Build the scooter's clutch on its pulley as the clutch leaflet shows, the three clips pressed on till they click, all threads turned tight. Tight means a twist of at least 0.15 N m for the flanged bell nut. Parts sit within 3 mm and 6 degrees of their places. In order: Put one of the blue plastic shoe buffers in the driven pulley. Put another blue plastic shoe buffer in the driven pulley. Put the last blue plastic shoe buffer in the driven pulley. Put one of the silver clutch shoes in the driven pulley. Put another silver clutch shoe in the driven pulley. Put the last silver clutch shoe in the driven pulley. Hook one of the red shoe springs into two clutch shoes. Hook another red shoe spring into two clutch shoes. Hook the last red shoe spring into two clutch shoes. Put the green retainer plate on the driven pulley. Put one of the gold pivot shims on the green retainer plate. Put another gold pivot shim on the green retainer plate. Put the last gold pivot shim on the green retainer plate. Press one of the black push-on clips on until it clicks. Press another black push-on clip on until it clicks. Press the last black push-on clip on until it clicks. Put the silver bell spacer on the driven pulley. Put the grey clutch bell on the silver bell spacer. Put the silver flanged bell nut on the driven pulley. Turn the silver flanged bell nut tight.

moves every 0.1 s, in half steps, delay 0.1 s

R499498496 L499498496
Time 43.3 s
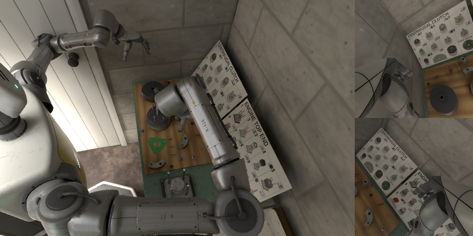C555 R518673363500600500585500553104t509490633i525612635m507613635r489613631e534633272 L452681466500600500416500446104t509510633i525388635m506387635r489387631e350668460

Le518526496
Le539562487
Le558588477
L500498498e569592471
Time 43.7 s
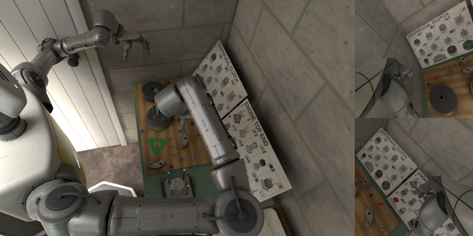C555 R518673363500600500585500553104t509490633i525612635m507613635r489613631e534633272 L452681466500600500416500446104t509510633i525388635m506387635r489387631e355678457

Le576586466
Le580578464
Le584570459
Le585562457
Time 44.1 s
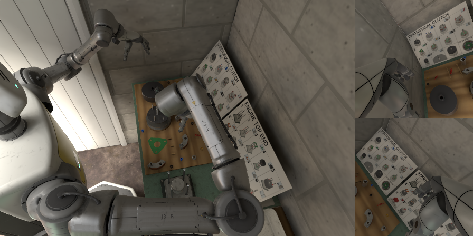C555 R518673363500600500585500553104t509490633i525612635m507613635r489613631e534633272 L452681466501600499416500446104t509510633i525388635m506387635r489387631e370695450

Le574546462
hold
hold
hold
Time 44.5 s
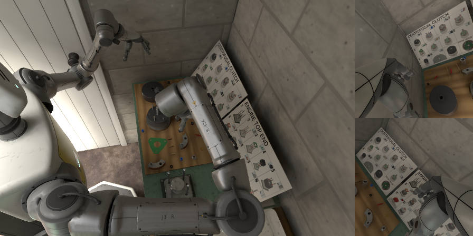C555 R518673363500600500585500553104t509490633i525612635m507613635r489613631e534632272 L452681466500600500416500446104t509510633i525388635m506387635r489387631e379701445

hold
B498500494
B494499482
B489499466
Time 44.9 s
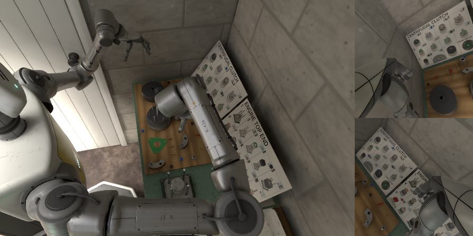C555 R518673361500600499586500552104t509490633i525612635m507613635r489613631e533632268 L455682465500600500415500448104t509510633i525388635m506387635r489387631e381701444

B484499451
B480499439
B477499430
B475499425
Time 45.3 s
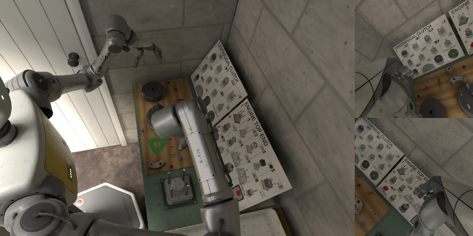C555 R518673334500600500593500537104t509490633i525612635m507613635r489613631e518632241 L472681447500600500407500463104t509510633i525388635m506387635r489387631e397701439

B474499424
B475499426
B478500432
B481500441
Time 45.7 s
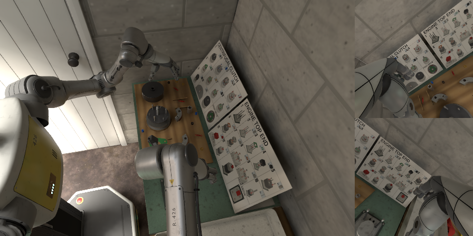C555 R512673301500600500599500517104t509490633i525612635m507613635r489613631e492632210 L490681421500600500402500483104t509510633i525388635m506387635r489387631e415701430

B485499453
B490499469
B495499485
hold
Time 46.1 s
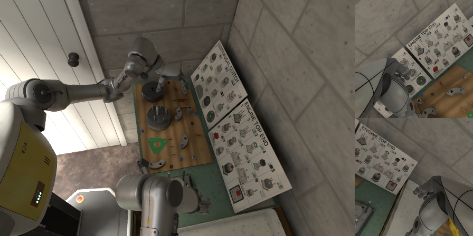C555 R507673286500600500600500507104t509490633i525612635m507613635r489613631e478633198 L497681407500600500400500493104t509510633i525388635m506387635r489387631e423700424

hold
hold
hold
hold
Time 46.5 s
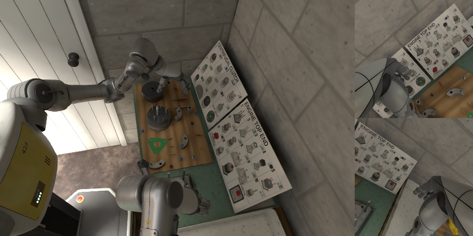C555 R507673286500600500600500507104t509490633i525612635m507613635r489613631e478633198 L497681408500600500400500493104t509510633i525388635m506387635r489387631e423701423

hold
hold
hold
hold
Li498500500m499513500r500505501
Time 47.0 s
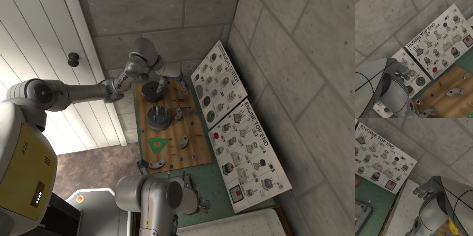C555 R507673286500600500600500507104t509490633i525612635m507613635r489613631e478632198 L497681408500600500400500493104t509510633i525388635m506387635r489387631e423701423

Li495500500m499542489r499529498
Li493500500m499560463r499563474
Li494500500m501548448r501562447
Lm501523458r505534447
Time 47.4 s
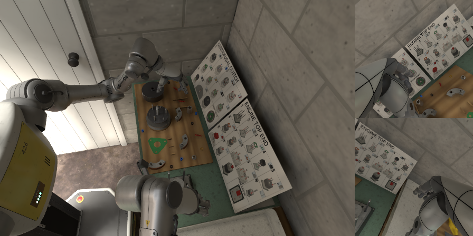C555 R507673286500600500600500507104t509490633i525612635m507613635r489613631e478632198 L497681408500600500400500493079t509510633i519388635m505441612r483438618e423701423

Lm501505481r502507468
Lm500501494
Lr500501495
Lm500500499
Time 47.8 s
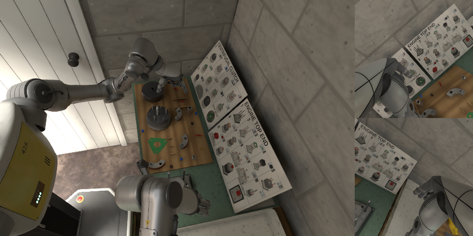C555 R507673286500600500600500507104t509490633i525612635m507613635r489613631e478632198 L497681408500600500400500493073t509510633i517388634m506453581r489456574e423701423

hold
hold
hold
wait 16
L500496486t500497501i499504501e499490510
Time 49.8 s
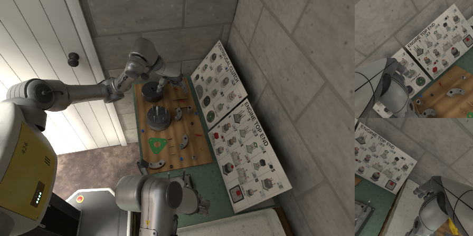C555 R507673286500600500600500507104t509490633i525612635m507613635r489613631e478632198 L497681408500600500400500493073t509510633i517388634m506453580r489457571e423701423

L505498473t501494501i499509501e495480523
L507518463500506500500t501491501i499511501e480480531
L508544455500514500500t502490500i500511500e466486533
L510558452500520500500t501491500i500510500e460486533
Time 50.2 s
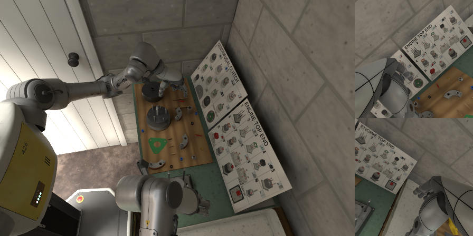C555 R507673286500600500600500507104t509490633i525612635m507613635r489613631e478632198 L499685401499600501400499497058t510501634i516400635m506453580r489457571e419697429

L510560452498524498500t501491500i500511500e463486529
L510562452498526498500t501491500i500511500e473500511
L510562452498526498500t501490500i500511500
L510562452498528498500t501491500i500511500
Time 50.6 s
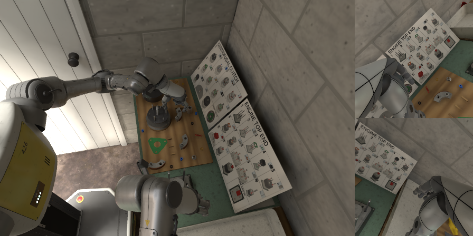C555 R507673286500600500600500507104t509490633i525612635m507613635r489613631e478632198 L501698392499600500401499514040t512489634i516414635m506453580r489457571e414696432

L510560450500528498500t501491500i500511500
L510560452500524500500t501491500i500511500
L510560452500520500500t501492500i500505500
L510560454498514498500t501492500i500505500
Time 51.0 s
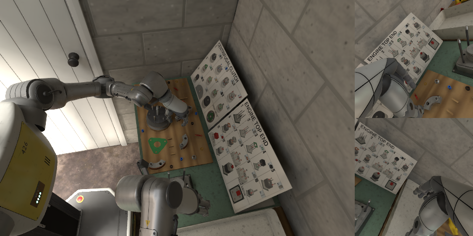C555 R507673286500600500600500507104t509490633i525612635m507613635r489613631e478632198 L504711382499600500405499531023t514479634i516426636m506453580r489457571e413702428

L510560452498508498500t501492500
L510560452t500496499i501508499
L510560452t501481494i503522493m500500497r500499498
L510560452t500498500i499500500m500499500r500499500
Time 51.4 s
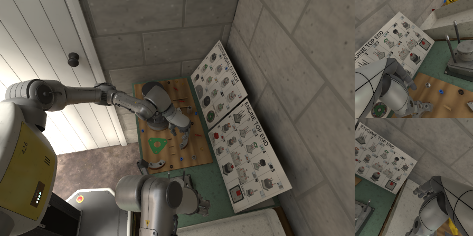C555 R507673286500600500600500507104t509490633i525612635m507613635r489613631e478632198 L507724373500600500406500534008t515469633i517436634m506453580r489457571e413708421

L510560454t500495499i500502499m501500500
L509562457t498507503i498488504m500500502r500500501
L509560459i499494501
L506552469
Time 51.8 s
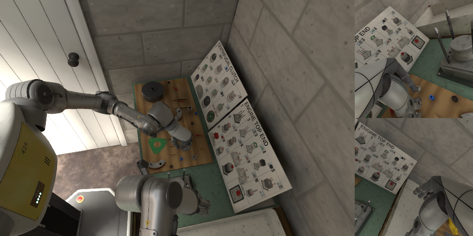C555 R507673286500600500600500507104t509490633i525612635m507613635r489613631e478632198 L509737364499600499406500534011t515469634i516431635m507453580r489456571e413714413

L502542482t500501500
L499524494
L498508498
hold
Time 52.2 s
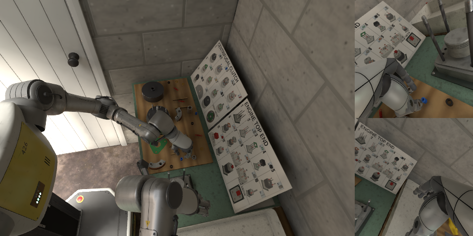C555 R507673286500600500600500507104t509490633i525612635m507613635r489613631e478632198 L510743361500600500406500534012t515470634i516430635m507453581r489456571e412716411

hold
hold
hold
L498496500
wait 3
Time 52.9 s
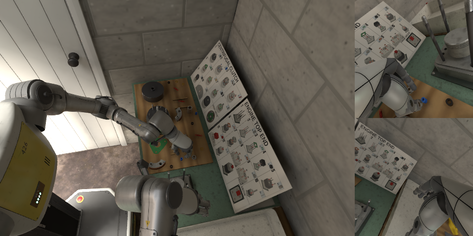C555 R507673286500600500600500507104t509490633i525612635m507613635r489613631e478632198 L510742361500600499406500534012t515470634i516430635m507453581r489456571e412716411

L498516500502500500500
L498532500
L496540501
L498536500
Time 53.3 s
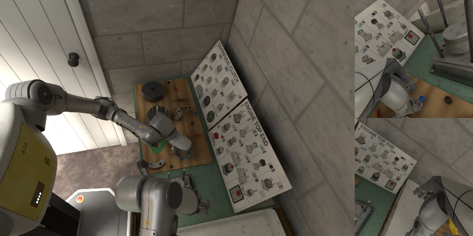C555 R507673286500600500600500507104t509490633i525612635m507613635r489613631e478632198 L510748362500600500406500534012t515470634i516430635m507453581r489456571e410718410

L498528500
L498518500
L498508500
L498502498
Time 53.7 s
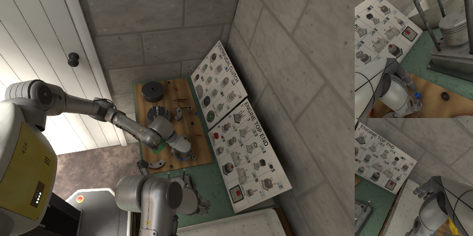C555 R507673286500600500600500507104t509490633i525612635m507613635r489613631e478632198 L510752362500600500406500534012t515470634i516430635m507453581r489456571e409719409

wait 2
L498498500t500498500
Lt501495500i500503500
hold
Lt500496500i500503500
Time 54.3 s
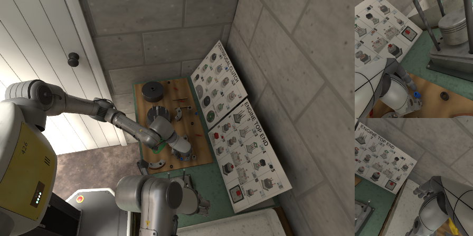C555 R507673286500600500600500507104t509490633i525612635m507613635r489613631e478632198 L510752362500600500406500534007t516466634i516432635m507453580r489456571e409719409

Lt500496500i500504500
hold
Lt501496500i501504500
Lt501496500i501504500
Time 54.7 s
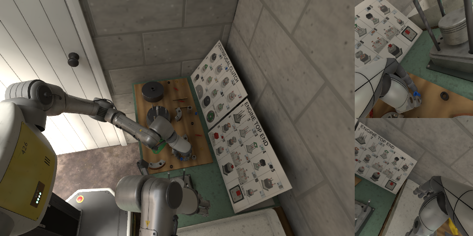C555 R507673286500600500600500507104t509490633i525612635m507613635r489613631e478632198 L510752362500600500406500534002t516462634i517435635m507453580r489456571e409719409

Lt501496500
Lt500497499i500503499m500500499
Lt501493497i501507497m500500497r500500498
Lt501489496i501510496m500500496r500500497
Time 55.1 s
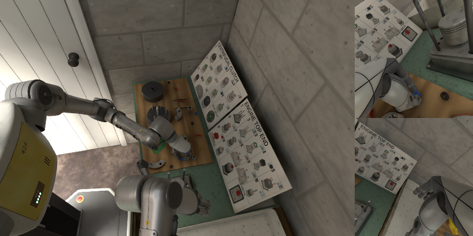C555 R507673286500600500600500507104t509490633i525612635m507613635r489613631e478632198 L510752362500600500406500534000t517461634i517437635m507453579r489456571e409719409

Lt501490497r500500497
L498492500t501490497m500500497r500500497
L498482500t501490497m500500497r500500497
L495462507t501490497m500500497r500500497
